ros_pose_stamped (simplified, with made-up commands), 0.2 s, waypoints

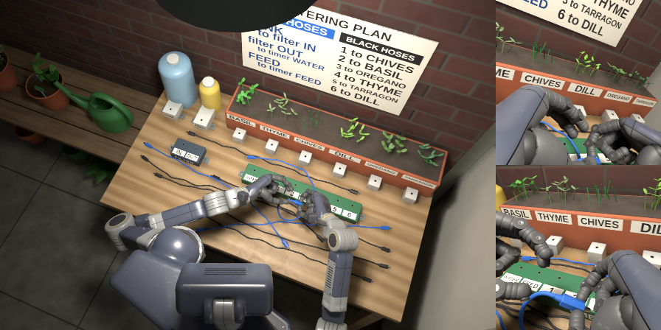R 468 84 970, -20 64 -74, 94 34 5, 2, tips 17 34 106, 18 57 108, 7 45 63, -10 42 56, -22 41 51. L 452 124 1028, 34 -82 -46, -94 -34 -8, 28, tips 15 -25 124, 24 -68 125, 6 -69 125, -10 -41 66, -22 -39 59. Base. Camera -24 -114 2372, 33 27 -91, 61 -79 -2
right_pose: {position: {x: 0.4684, y: 0.0836, z: 0.9702}, orientation: {x: -0.527, y: -0.769, z: -0.225, w: 0.282}}
right_gripper: {position: 0.0017}
right_thumb: {thumb_x: 0.0171, thumb_y: 0.0342, thumb_z: 0.1061}
right_index: {index_x: 0.0185, index_y: 0.0570, index_z: 0.1075}
right_middle: {middle_x: 0.0065, middle_y: 0.0448, middle_z: 0.0625}
right_ring: {ring_x: -0.0105, ring_y: 0.0423, ring_z: 0.0561}
right_little: {little_x: -0.0218, little_y: 0.0413, little_z: 0.0511}
left_pose: {position: {x: 0.4521, y: 0.1235, z: 1.0280}, orientation: {x: 0.686, y: -0.508, z: 0.446, w: 0.269}}
left_gripper: {position: 0.0282}
left_thumb: {thumb_x: 0.0151, thumb_y: -0.0251, thumb_z: 0.1244}
left_index: {index_x: 0.0237, index_y: -0.0679, index_z: 0.1252}
left_middle: {middle_x: 0.0059, middle_y: -0.0687, middle_z: 0.1253}
left_ring: {ring_x: -0.0100, ring_y: -0.0405, ring_z: 0.0662}
left_little: {little_x: -0.0216, little_y: -0.0393, little_z: 0.0593}
base: {forward: 0.0000, left: 0.0000, turn_left: 0.000}

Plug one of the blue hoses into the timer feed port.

right_pose: {position: {x: 0.4706, y: 0.0833, z: 0.9694}, orientation: {x: -0.532, y: -0.768, z: -0.221, w: 0.280}}
right_gripper: {position: 0.0000}
right_thumb: {thumb_x: 0.0178, thumb_y: 0.0412, thumb_z: 0.1028}
right_index: {index_x: 0.0194, index_y: 0.0509, index_z: 0.1045}
right_middle: {middle_x: 0.0066, middle_y: 0.0446, middle_z: 0.0631}
right_ring: {ring_x: -0.0107, ring_y: 0.0426, ring_z: 0.0559}
right_little: {little_x: -0.0210, little_y: 0.0405, little_z: 0.0518}
left_pose: {position: {x: 0.4545, y: 0.1328, z: 1.0340}, orientation: {x: 0.684, y: -0.550, z: 0.431, w: 0.209}}
left_gripper: {position: 0.0283}
left_thumb: {thumb_x: 0.0152, thumb_y: -0.0251, thumb_z: 0.1245}
left_index: {index_x: 0.0237, index_y: -0.0678, index_z: 0.1252}
left_middle: {middle_x: 0.0059, middle_y: -0.0690, middle_z: 0.1258}
left_ring: {ring_x: -0.0100, ring_y: -0.0405, ring_z: 0.0664}
left_little: {little_x: -0.0211, little_y: -0.0393, little_z: 0.0584}
base: {forward: -0.0001, left: -0.0002, turn_left: 0.000}
